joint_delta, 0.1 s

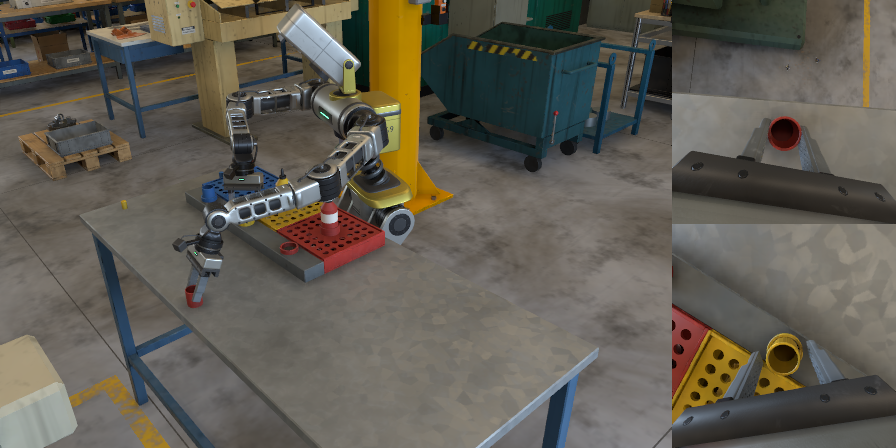R joints 93 -3 -96 78 -91 71 -160, 435 140 73, 12 22 -97, 89 -46 0, 62. L joints 81 44 -85 45 -99 60 13, 650 441 34, 42 7 -91, 17 -99 0, 38. Torso joints 375. Base. Camera 757 1774 904, -31 -82 -47, -93 37 -4

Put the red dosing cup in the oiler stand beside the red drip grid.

R507503505505505506501500 L504502500505499505502495
